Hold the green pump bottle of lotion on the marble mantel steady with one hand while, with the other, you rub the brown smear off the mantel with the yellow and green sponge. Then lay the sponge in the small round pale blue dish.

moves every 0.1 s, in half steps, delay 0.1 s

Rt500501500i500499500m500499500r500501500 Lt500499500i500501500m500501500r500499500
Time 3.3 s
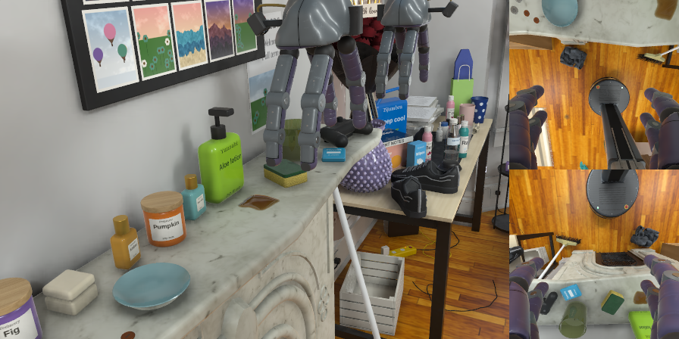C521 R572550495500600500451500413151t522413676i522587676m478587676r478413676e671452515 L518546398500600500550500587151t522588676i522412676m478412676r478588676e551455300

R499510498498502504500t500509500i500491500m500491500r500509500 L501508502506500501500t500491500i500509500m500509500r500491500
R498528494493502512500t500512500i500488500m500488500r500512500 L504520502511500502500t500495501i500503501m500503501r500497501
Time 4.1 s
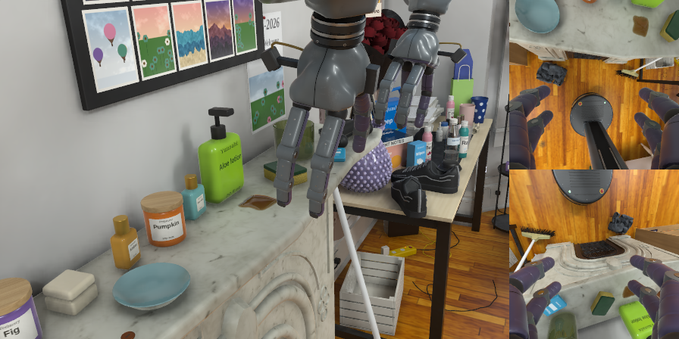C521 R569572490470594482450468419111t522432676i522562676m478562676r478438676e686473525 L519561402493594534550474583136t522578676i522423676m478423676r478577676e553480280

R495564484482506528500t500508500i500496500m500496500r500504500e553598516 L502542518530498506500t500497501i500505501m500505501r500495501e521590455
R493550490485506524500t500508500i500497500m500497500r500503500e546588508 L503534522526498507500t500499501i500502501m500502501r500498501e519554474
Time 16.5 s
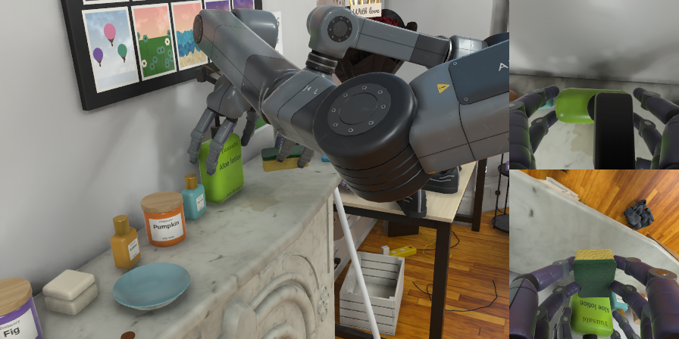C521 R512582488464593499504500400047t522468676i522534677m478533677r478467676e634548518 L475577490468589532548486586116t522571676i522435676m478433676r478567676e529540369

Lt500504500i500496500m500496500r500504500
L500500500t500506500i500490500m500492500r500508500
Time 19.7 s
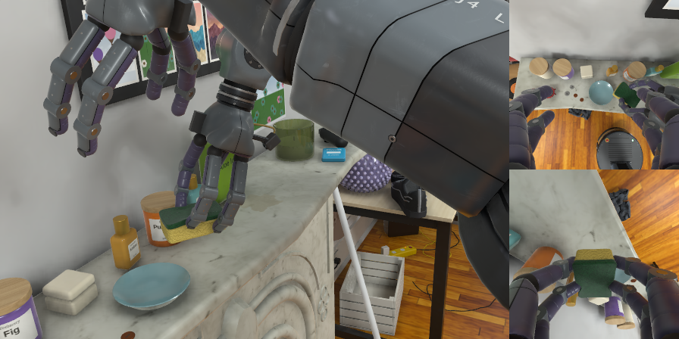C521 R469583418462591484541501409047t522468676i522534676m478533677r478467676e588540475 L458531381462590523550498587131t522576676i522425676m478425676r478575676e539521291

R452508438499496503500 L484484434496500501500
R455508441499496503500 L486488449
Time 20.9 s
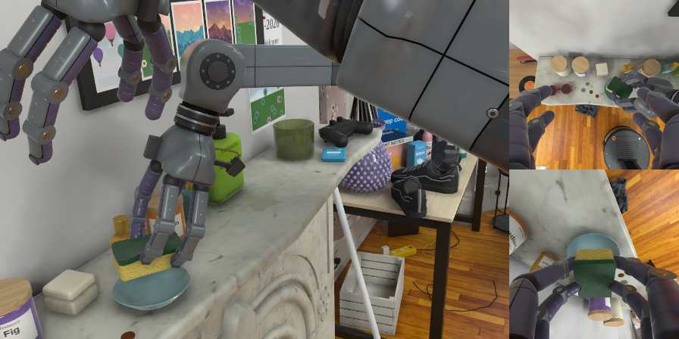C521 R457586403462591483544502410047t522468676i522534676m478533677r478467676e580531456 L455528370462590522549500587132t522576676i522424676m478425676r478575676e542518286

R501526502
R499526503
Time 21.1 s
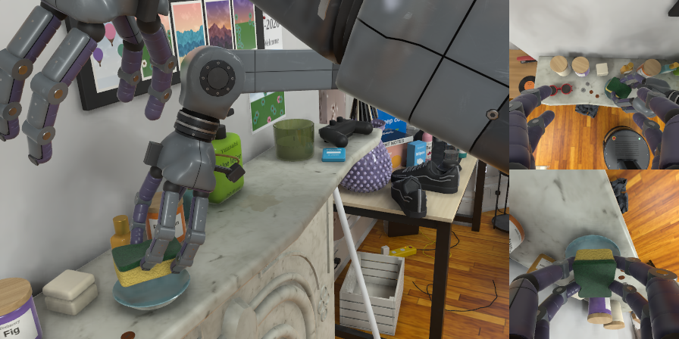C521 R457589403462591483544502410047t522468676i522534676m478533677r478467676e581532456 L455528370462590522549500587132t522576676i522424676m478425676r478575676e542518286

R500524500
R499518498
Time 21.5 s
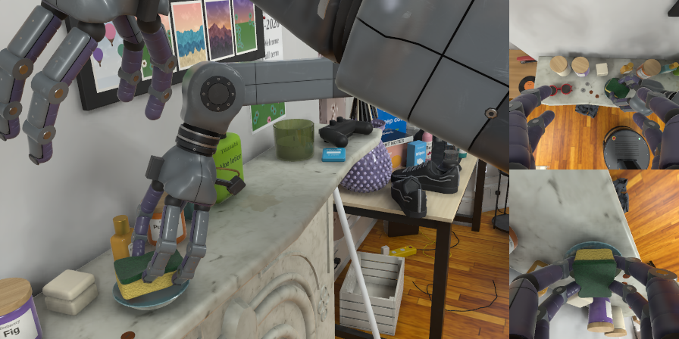C521 R457593403462591483544502410047t522468676i522534677m478533677r478467676e581533455 L455528370462590522550500587132t522576676i522424676m478425676r478575676e542518286

R501500502
hold
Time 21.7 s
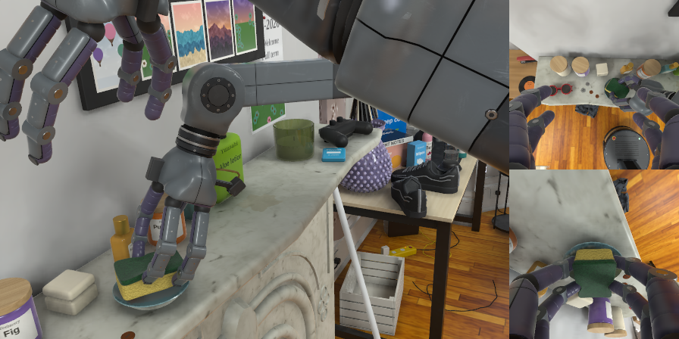C521 R457593403462591483544502410047t522468676i522534676m478533677r478467676e581533455 L455528370462590522550500587132t522576676i522424676m478425676r478575676e542518286

Ri500496499
Rt500498500i500501500m500501500r500498500
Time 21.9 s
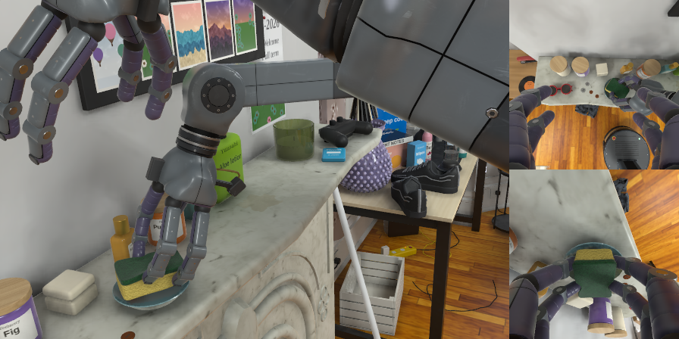C521 R457593403462591483544502410047t522468676i522534676m478533677r478467676e581533455 L455528370462590522550500587132t522576676i522424676m478425676r478575676e542518286

Rt500489500i500510500m500510500r500489500
Rt500483499i500515499m500516499r500484499
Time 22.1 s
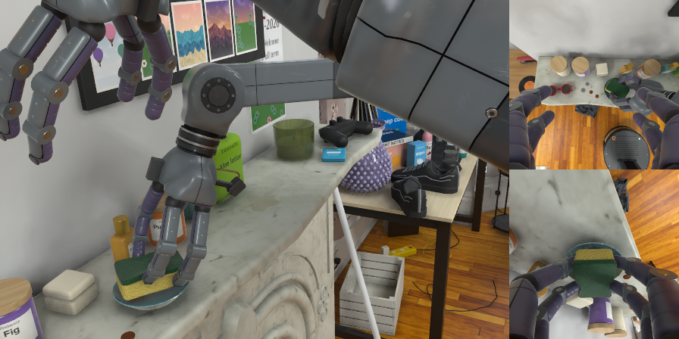C521 R457593403462591483544502410056t522463677i522538677m478537677r478463677e581533455 L455528370462590522550500587132t522576676i522424676m478425676r478575676e542518286

Rt500485499i500514499m500515499r500485499
Rt500492499i500508499m500509499
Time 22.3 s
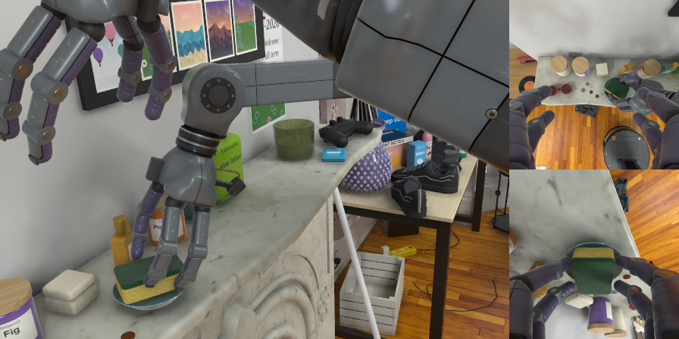C521 R457593403462591483544502410077t522452676i522548676m478547676r478453676e581533455 L455528370462590522550500587132t522576676i522424676m478425676r478575676e542518286

Rt500498500i500503500r500496500
Rr500499500
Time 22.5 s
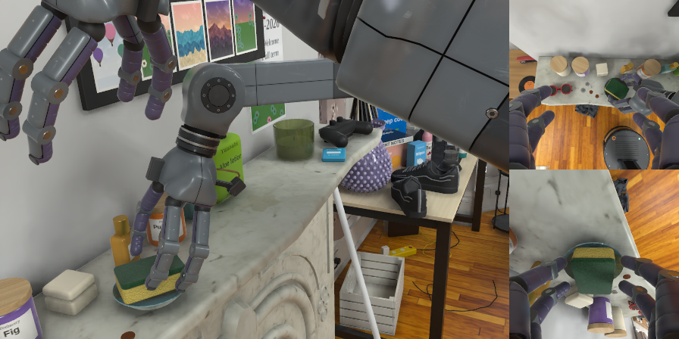C521 R457593403462591483544502410082t522449676i522550676m478550676r478449676e581533455 L455528370462590522550500587132t522576676i522424676m478425676r478575676e542518286

R500496500
R502480499
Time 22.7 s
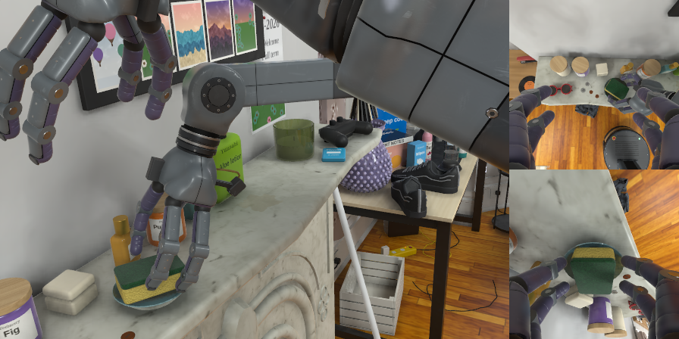C521 R457593403462591483544502410082t522449676i522551676m478551676r478449676e581533455 L455528370462590522549500587132t522576676i522424676m478425676r478575676e542518286

R505460497e499498506
R511446495
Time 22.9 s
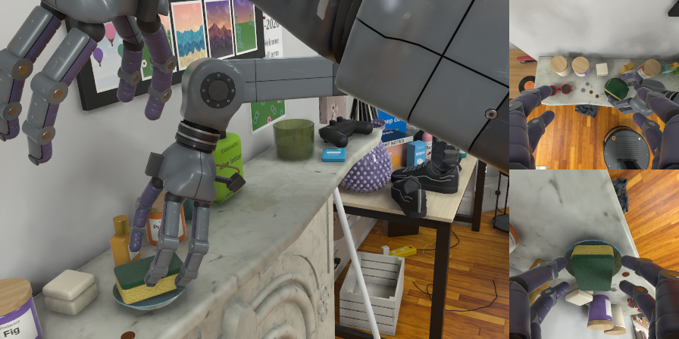C521 R457590403462591483544502410082t522449676i522551676m478551676r478449676e581533455 L455528370462590522549500587132t522576676i522424676m478425676r478575676e542518286

R521440489
R537442480
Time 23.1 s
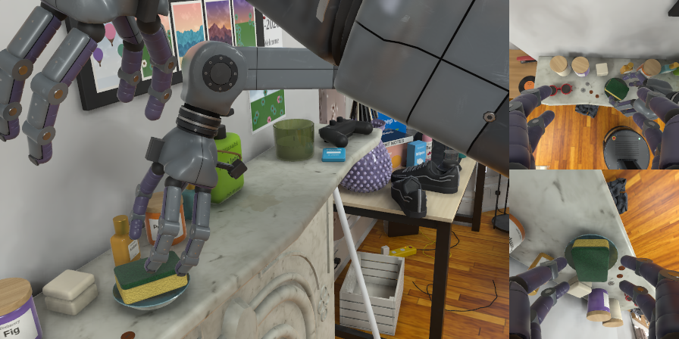C521 R459582401461591483544502410082t522449676i522551676m478551676r478449676e581533458 L455528370462590522550500587132t522576676i522424676m478425676r478575676e542518286

R557452470
R570462461
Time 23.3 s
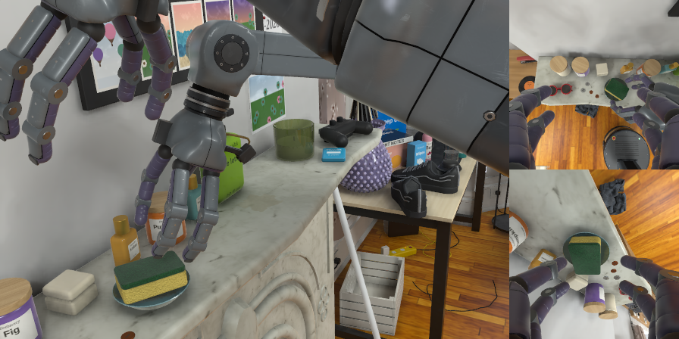C521 R465577398461590483544502410082t522449676i522551676m478551676r478449676e582534462 L455528370462590522550500587132t522576676i522424676m478425676r478575676e542518286

R575466458
R574472459
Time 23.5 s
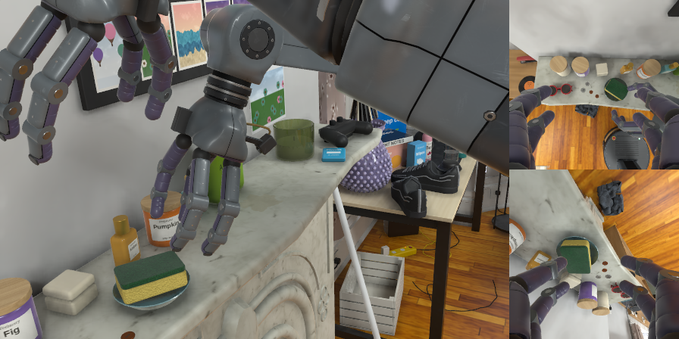C521 R474573394461590483544502410082t522449676i522551676m478551676r478449676e584537466 L455528370462590522550500587132t522576676i522424676m478425676r478575676e542518286

R565474465
R551480472
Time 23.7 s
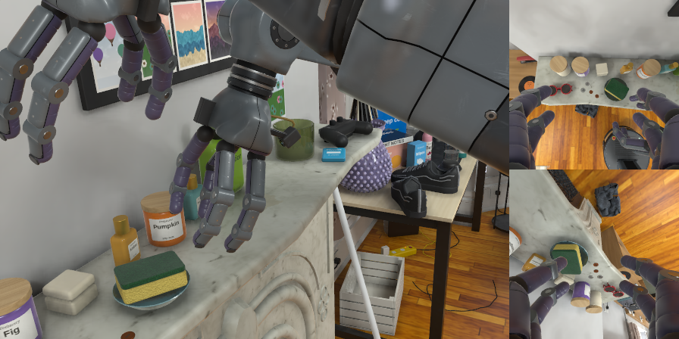C521 R481570390461590483544502410082t522449676i522551676m478551676r478449676e585538468 L455528370462590522550500587132t522576676i522424676m478425676r478575676e542518286

R535486480
R518494491
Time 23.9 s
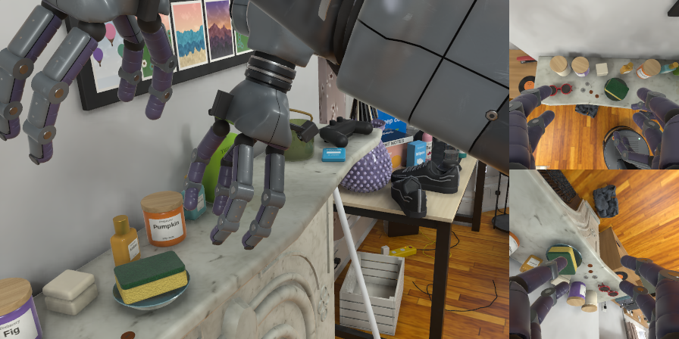C521 R485568388461590483544502410082t522449676i522551676m478551676r478449676e585538469 L455528370462590522550500587132t522576676i522424676m478425676r478575676e542518286

hold
hold
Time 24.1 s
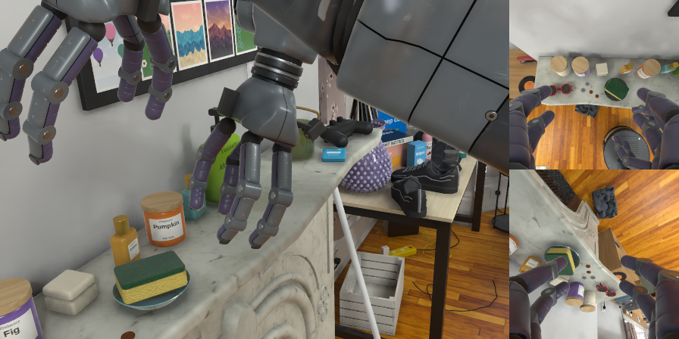C521 R486568387461591483544502410082t522449676i522551676m478551676r478449676e585539469 L455528370462590522550500587132t522576676i522424676m478425676r478575676e542518286

hold
hold
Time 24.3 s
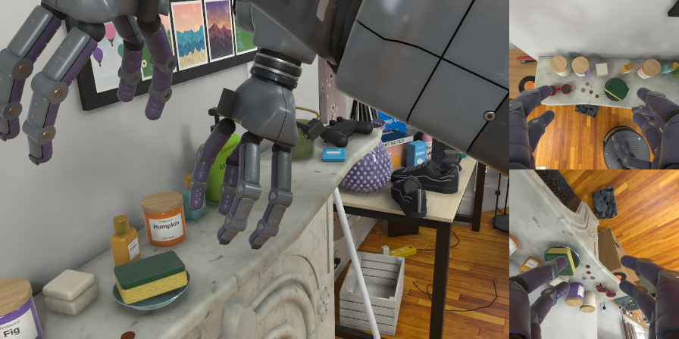C521 R486568387462591483544502410082t522449676i522551676m478551676r478449676e585538469 L455528370462590522550500587132t522576676i522424676m478425676r478575676e542518286

hold
hold
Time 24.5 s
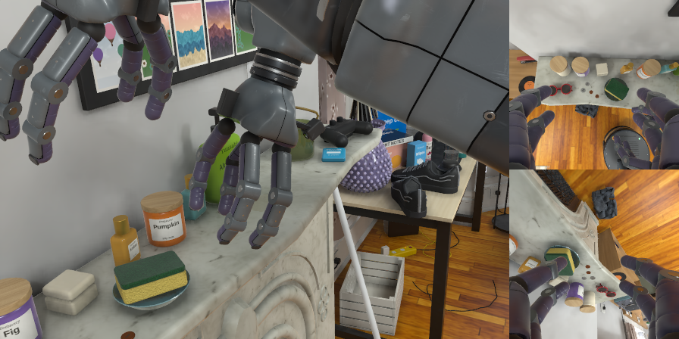C521 R486568387462591483544502410082t522449676i522551676m478551676r478449676e585538469 L455528370462590522550500587132t522576676i522424676m478425676r478575676e542518286

hold
hold
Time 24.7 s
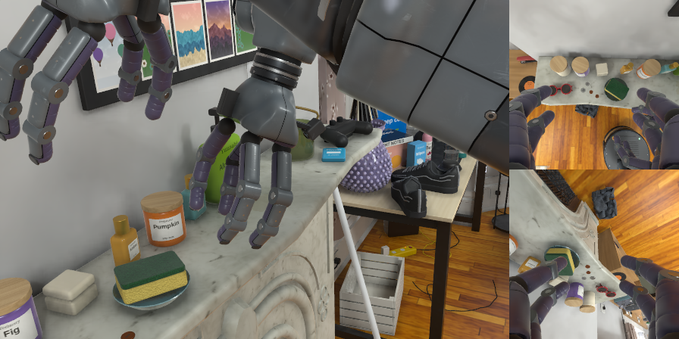C521 R486568387462591483544502410082t522449676i522551676m478551676r478449676e585538469 L455528370462590522550500587132t522576676i522424676m478425676r478575676e542518286

hold
hold
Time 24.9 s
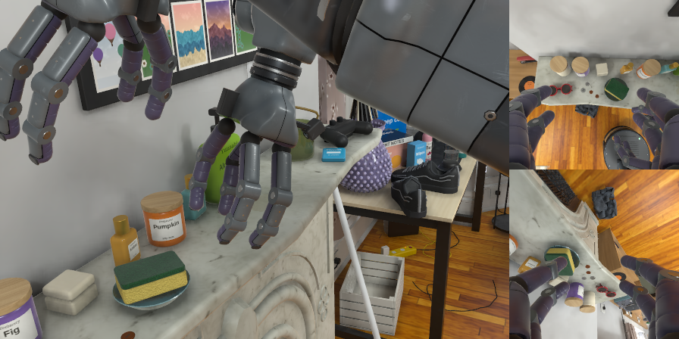C521 R486568387462591483544502410082t522449676i522551676m478551676r478449676e585538469 L455528370462590522550500587132t522576676i522424676m478425676r478575676e542518286

hold
hold
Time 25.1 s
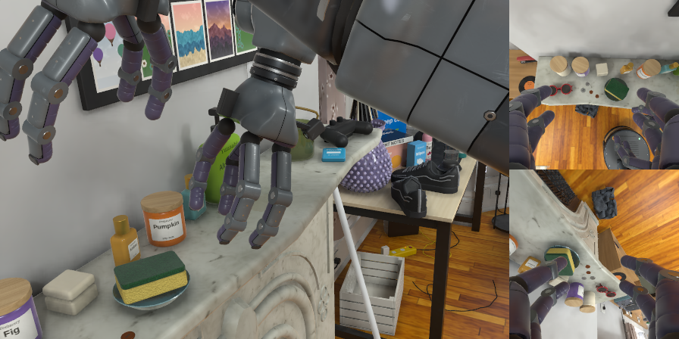C521 R486568387462591483544502410082t522449676i522551676m478551676r478449676e585538469 L455528370462590522550500587132t522576676i522424676m478425676r478575676e542518286

hold
hold
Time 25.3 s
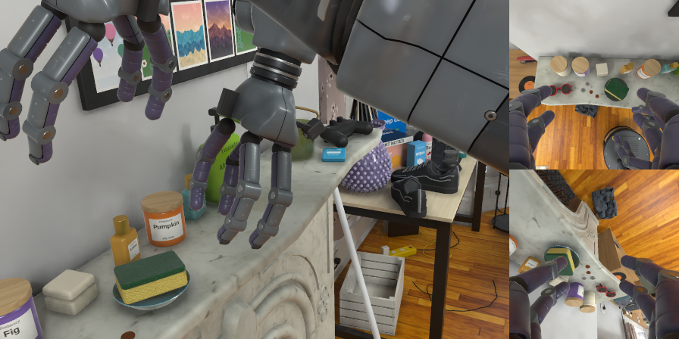C521 R486568387462591483544502410082t522449676i522551676m478551676r478449676e585538469 L455528370462590522549500587132t522576676i522424676m478425676r478575676e542518286

hold
hold
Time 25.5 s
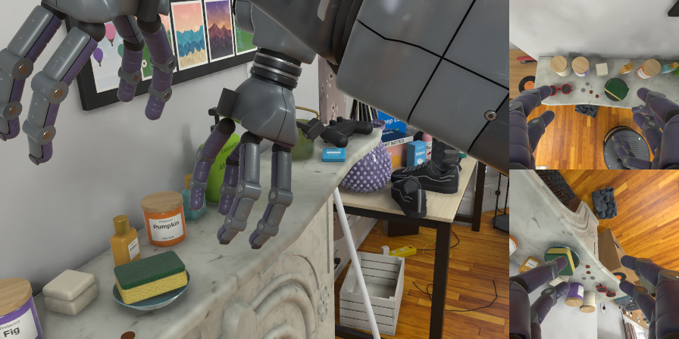C521 R486568387462591483544502410082t522449676i522551676m478551676r478449676e585538469 L455528370462590522549500587132t522576676i522424676m478425676r478575676e542518286

done
